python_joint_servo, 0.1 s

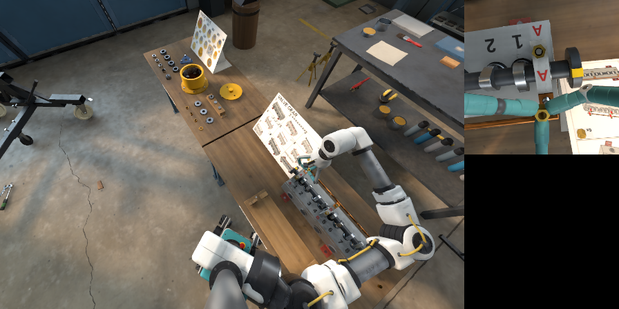R joints 95 45 -79 95 -88 102 -151, 533 -165 192, -1 -1 -100, 93 37 -1, 8, tips 0 -10 166, 9 5 167, -10 5 166. Torso joints 312. Base. Camera 91 23 1016, 39 21 -90, 46 -89 0
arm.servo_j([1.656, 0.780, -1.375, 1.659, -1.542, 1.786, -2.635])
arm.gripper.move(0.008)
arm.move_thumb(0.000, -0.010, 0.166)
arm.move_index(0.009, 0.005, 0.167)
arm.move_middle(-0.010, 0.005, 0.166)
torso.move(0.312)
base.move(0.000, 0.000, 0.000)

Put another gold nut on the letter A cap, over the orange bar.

arm.servo_j([1.644, 0.775, -1.377, 1.655, -1.553, 1.771, -2.647])
arm.gripper.move(0.000)
arm.move_thumb(0.000, -0.004, 0.164)
arm.move_index(0.000, 0.000, 0.161)
arm.move_middle(-0.001, 0.001, 0.161)
